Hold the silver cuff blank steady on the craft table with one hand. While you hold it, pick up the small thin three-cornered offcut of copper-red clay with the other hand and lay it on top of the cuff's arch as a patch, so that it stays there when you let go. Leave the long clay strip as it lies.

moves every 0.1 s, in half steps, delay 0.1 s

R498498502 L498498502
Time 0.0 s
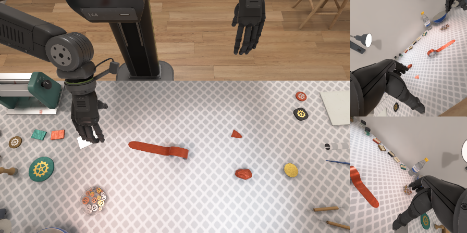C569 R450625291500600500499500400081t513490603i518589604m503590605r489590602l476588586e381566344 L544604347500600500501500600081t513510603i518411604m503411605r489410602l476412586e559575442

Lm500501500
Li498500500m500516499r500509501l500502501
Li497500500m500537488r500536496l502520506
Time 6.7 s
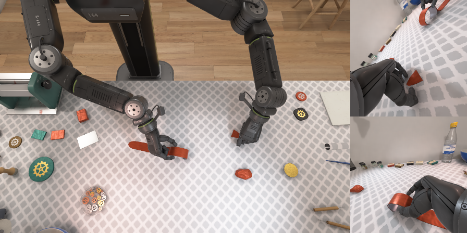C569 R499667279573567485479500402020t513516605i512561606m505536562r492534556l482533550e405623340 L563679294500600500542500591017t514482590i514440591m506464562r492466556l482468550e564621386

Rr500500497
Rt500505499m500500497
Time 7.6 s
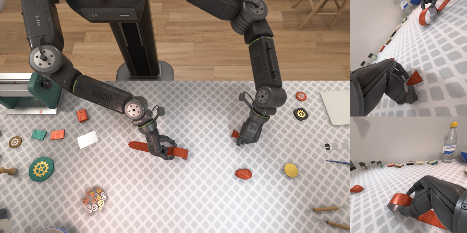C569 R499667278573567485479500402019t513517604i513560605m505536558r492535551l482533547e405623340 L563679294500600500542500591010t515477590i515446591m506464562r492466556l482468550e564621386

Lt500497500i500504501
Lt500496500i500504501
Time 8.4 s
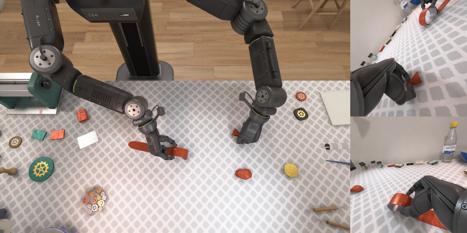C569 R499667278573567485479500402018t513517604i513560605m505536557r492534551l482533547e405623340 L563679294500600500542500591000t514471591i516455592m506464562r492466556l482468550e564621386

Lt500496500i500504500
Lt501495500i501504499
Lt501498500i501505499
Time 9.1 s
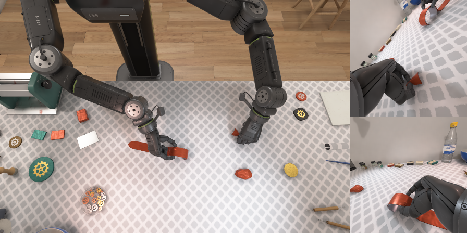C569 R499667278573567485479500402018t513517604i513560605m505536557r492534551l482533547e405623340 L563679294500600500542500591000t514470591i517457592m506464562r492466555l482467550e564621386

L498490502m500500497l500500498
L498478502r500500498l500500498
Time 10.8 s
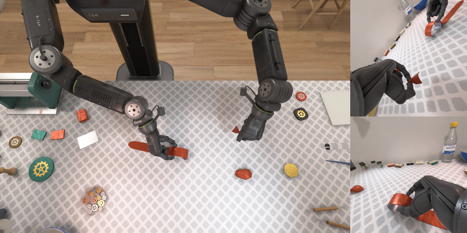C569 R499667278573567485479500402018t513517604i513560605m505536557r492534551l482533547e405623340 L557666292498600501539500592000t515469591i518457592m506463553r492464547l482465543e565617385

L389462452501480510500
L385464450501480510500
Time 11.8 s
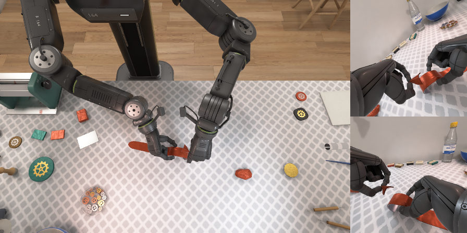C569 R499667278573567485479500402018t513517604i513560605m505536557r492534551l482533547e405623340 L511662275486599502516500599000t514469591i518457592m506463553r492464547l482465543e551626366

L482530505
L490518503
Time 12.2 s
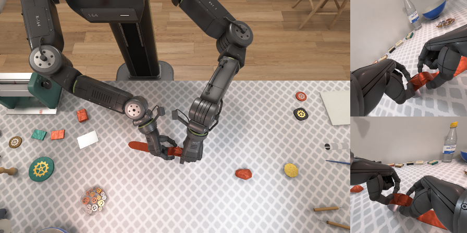C569 R499667278573567485479500402018t513517604i513560605m505536557r492534551l482533547e405623340 L508667276486599502516500599000t514469591i518457592m506463553r492464547l482465543e551627365

hold
hold
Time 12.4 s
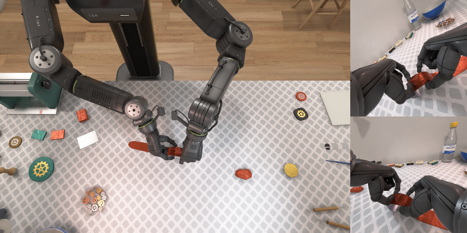C569 R499667278573567485479500402018t513517604i513560605m505536557r492534551l482533547e405623340 L508668275486599502516500599000t514469591i518457592m506463553r492464547l482465543e551627365

Lt501494497i500506496r499500500
Lt500498498i499500498m500501504r500501501l501502502
Lt500503500i498493500m500499506r500501505l500501504
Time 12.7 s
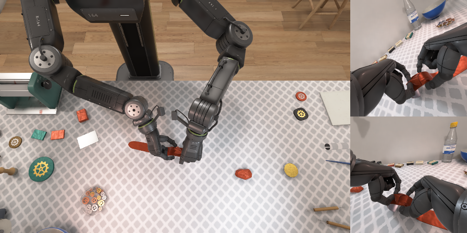C569 R499667278573567485479500402018t513517604i513560605m505536557r492534551l482533547e405623340 L508668275486599502516500599000t515469591i519457592m506463553r491464547l482465543e551627365

Lt500505500i497490500m499499507r500502508l500501504
Lt500506501i498491501m499500505r500501506l500501503
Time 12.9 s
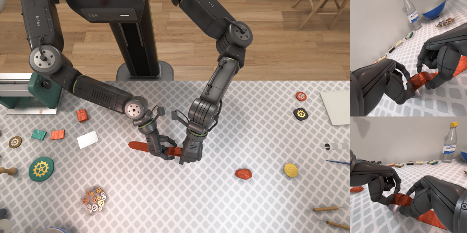C569 R499667278573567485479500402018t513517604i513560605m505536557r492534551l482533547e405623340 L508668275486599502516500599000t514470590i517453591m506463557r492465550l482466545e551627365

Lt500503500i498496500m500501504r500500504l500500502
Lt500501500i499499500
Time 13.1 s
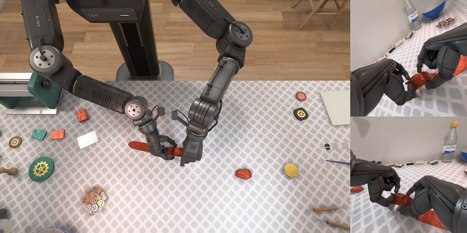C569 R499667278573567485479500402018t513517604i513560605m505536557r492534551l482533547e405623340 L508668275486599502516500599007t515474591i515447592m505463561r492466554l482467547e551627365

Lr500500501l500500501
L500494502l501501502
L500486502
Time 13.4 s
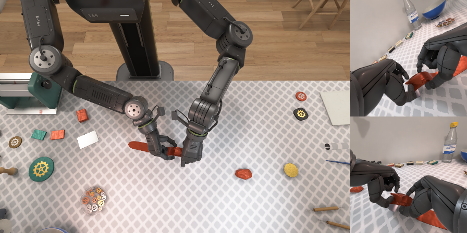C569 R499667278573567485479500402018t513517604i513560605m505536557r492534551l482533547e405623340 L508668275486599502516500599007t515474590i515447592m505463562r492466556l482466548e551627365

L498476504500502500500
L493472508500510500500
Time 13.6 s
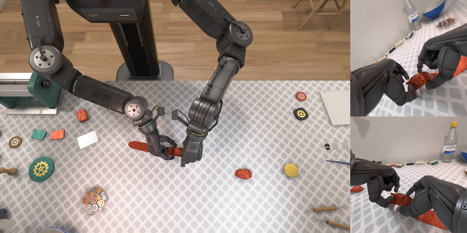C569 R499667278573567485479500402018t513517604i513560605m505536557r492534551l482533547e405623340 L508667275486599502516500599007t515474590i515447592m505463562r492466556l482467550e551627365

L487474515500516500500
L480482523500520500500
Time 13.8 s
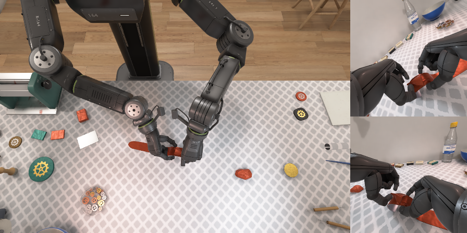C569 R499667278573567485479500402018t513517604i513560605m505536557r492534551l482533547e405623340 L507665276486599502518500598007t515474590i515447592m505463562r492466556l482467550e551626365

L478492526500522500500
L480502525500522500500
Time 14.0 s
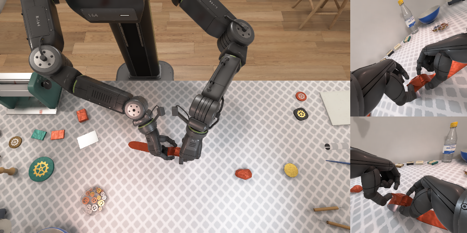C569 R499667278573567485479500402018t513517604i513560605m505536557r492534551l482533547e405623340 L506663278486599503525500597007t515474590i515447592m505463562r492466556l482467550e552625366

L485510517500518500500
L489514511
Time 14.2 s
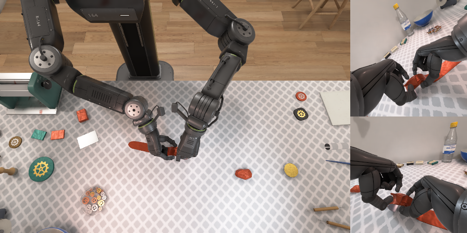C569 R499667278573567485479500402018t513517604i513560605m505536557r492534551l482533547e405623340 L504663280487599504531500595007t515474590i515447592m505463562r492466556l482467550e552625367

L494516506
L496516504
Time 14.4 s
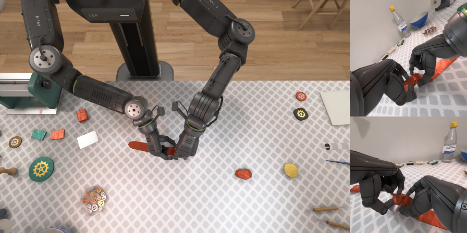C569 R499667278573567485479500402018t513517604i513560605m505536557r492534551l482533547e405623340 L504665281487599504534500594007t515474590i515447592m505463562r492466556l482467550e552626367

L498512504
hold
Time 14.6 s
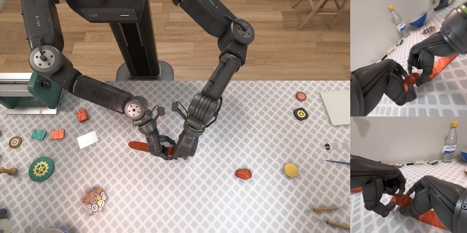C569 R499667278573567485479500402018t513517604i513560605m505536557r492534551l482533547e405623340 L503666281487599505534500594007t515474590i515447591m505463562r492466556l482467550e552626367

hold
hold
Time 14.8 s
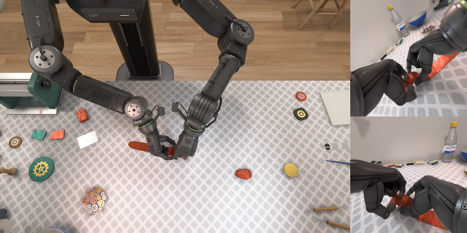C569 R499667278573567485479500402018t513518604i513560605m505536557r492534551l482533547e405623340 L503667281487599505534500594007t515474590i515447591m505463562r492466556l482467550e552627367

hold
L500492502
L500486500
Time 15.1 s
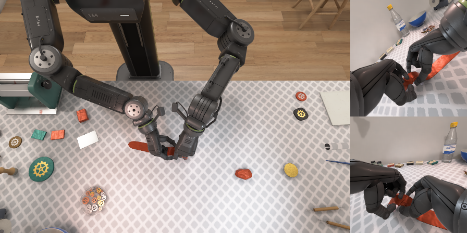C569 R499667278573567485479500402018t513517604i513560605m505536557r492534551l482533547e405623340 L503667281487599505534500594007t515474590i515447591m505463562r492466556l482467550e552627367

L502476500
L504466500t500503500i500497500
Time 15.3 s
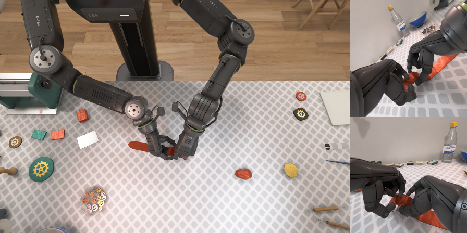C569 R499667278573567485479500402018t513517604i513560605m505536557r492534551l482533547e405623340 L504666281487599505534500594007t515474590i515447592m505463562r492466556l482467550e552626367

Rt500497501i500504501m500500501r500500501 L510456501t499509501i499491500
R498496504t499482501i499518501m500500503r500500502l500500501 L516448499t498513501i498486500
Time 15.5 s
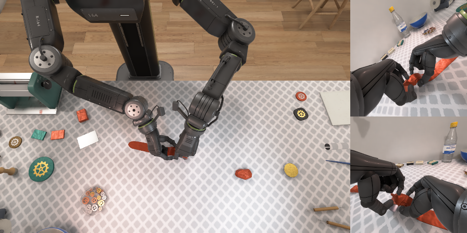C569 R499667278573567485479500402019t513517605i513560606m505536557r492534551l482533547e405623340 L504662281487599505534500594012t514478591i514443592m505463562r492466556l482467550e553625367

Rt500474499i500527499m500500505r500500503l500500503 L526442496t498514504i498484504
Rt500477498i500523497 L536438495t499516508i499483510
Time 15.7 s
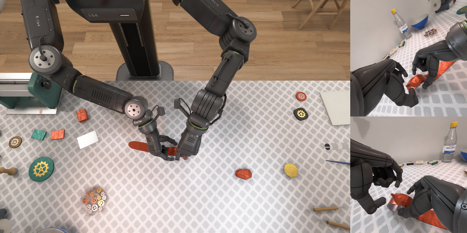C569 R499667278573567485479500402042t512502606i512577607m505536560r492534553l482533548e404623340 L506657280487599504534500594026t513487592i513433593m505463562r492466556l482467550e553623367

R498496502r500500502 L545440493t500516511i500483512
R498494502 L551444494t503517509i501485507
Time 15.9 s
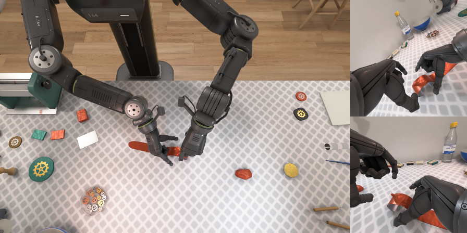C569 R499667278573567485479500402058t513491604i513586605m505536562r492534554l482533549e404623340 L510652279487599505534500594043t513497600i512420602m505463562r492466556l482467550e554621367

R492488503 L555448492t501513504
R484480505r500499501 L559454492t499507500
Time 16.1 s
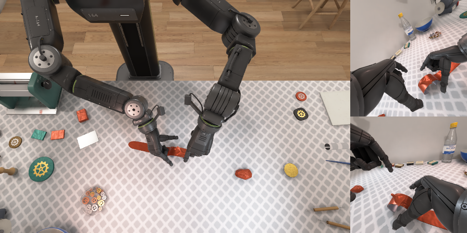C569 R498666279573567485479500402059t513490603i513586605m505536562r492534555l482533550e404622340 L515648279486599505534500594058t514508604i513412604m505463562r492466556l482467550e555619367

R471464506500500502500 L559458490
R461448509500500506500e457476487 L557462492
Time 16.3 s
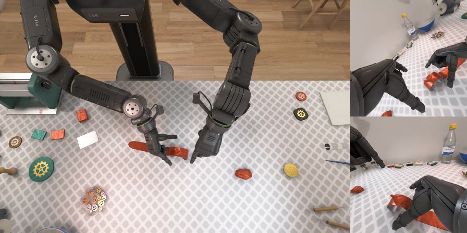C569 R497665279573567485479500402059t513489603i513586605m505536562r492534555l482533550e403622339 L519645278486599505534500594060t513510603i513411604m505463562r492466556l482467550e555618367

R449430512501498510500 L553470492
R441418514503498514500 L545476493
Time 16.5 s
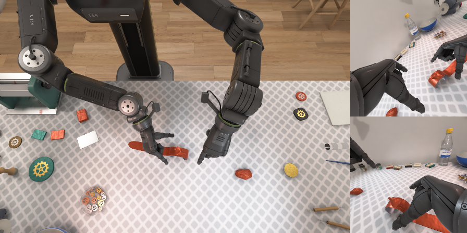C569 R493659280571569485479500402059t513489603i513586605m505536562r492533556l482533550e397618337 L525642277486599505534500594060t513510603i513411604m505463562r492466556l482467550e555616367

R439414514503496516500 L534482496
R443418514503498514500 L524486498
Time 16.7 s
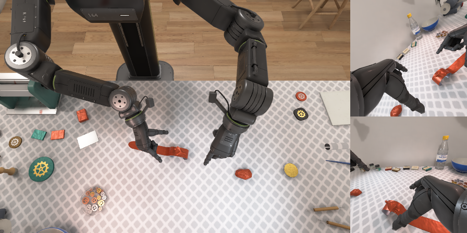C569 R489654280568571485479500402059t513489603i513586605m505536562r492533556l482533550e394616337 L528640276486599505534500594060t513510603i513411604m505463562r492466556l482467550e555616367

R453434513503498512500
R463450509503498510500 L506496500
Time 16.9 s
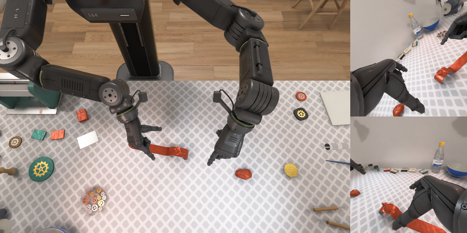C569 R483646282565575486480499402059t513489603i513586605m505536562r492533556l482533550e387608335 L530639276486599505534500594060t513510603i513411604m505463562r492466556l482467550e555615366

R477470506
hold
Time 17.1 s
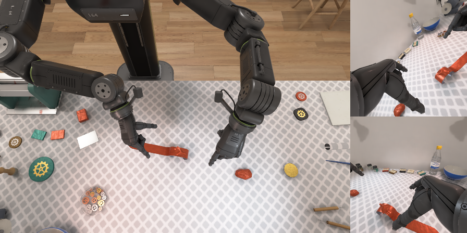C569 R481643282564576487480500402059t513489603i513586605m505536562r492533556l482533550e386606335 L530639276486599505534500594060t513510603i513411604m505463562r492466556l482467550e555615366

hold
hold
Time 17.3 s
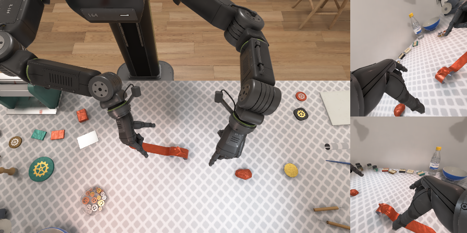C569 R481642282563577488481500402059t513489603i513586605m505536562r492533556l482533550e385605335 L530639275487599505534500594060t513510603i513411604m505463562r492466556l482467550e555615366

hold
hold
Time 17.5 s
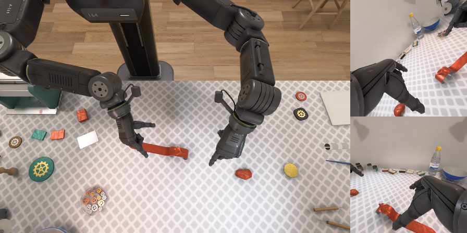C569 R481642282563577488481500402059t513489603i513586605m505536562r492533556l482533550e385605335 L531639275487599505534500594060t513510603i513411604m505463562r492466556l482467550e555615366

hold
hold
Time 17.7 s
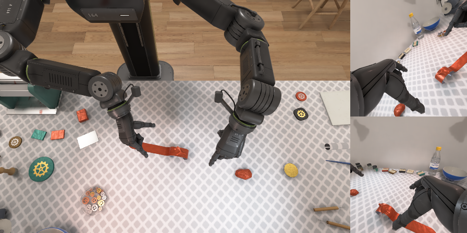C569 R480642282563577488481500402059t513489603i513586605m505536562r492533556l482533550e385605335 L530639276487599505534500594060t513510603i513411604m505463562r492466556l482467550e555615366

hold
hold
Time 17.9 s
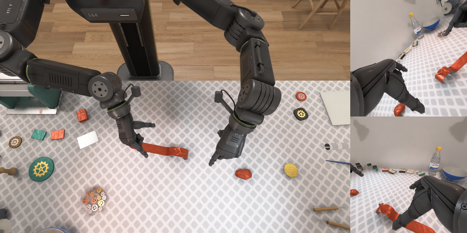C569 R481642282563577488481500402059t513489603i513586605m505536562r492533556l482533550e385605335 L530639276487599505534500594060t513510603i513411604m505463562r492466556l482467550e555615366

hold
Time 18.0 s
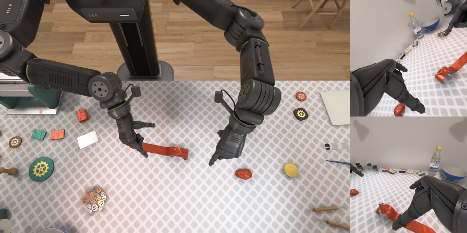C569 R481642282563577488481500402059t513489603i513586605m505536562r492533556l482533550e385605335 L530639276487599505534500594060t513510603i513411604m505463562r492466556l482467550e555615366

hold
hold
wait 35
done
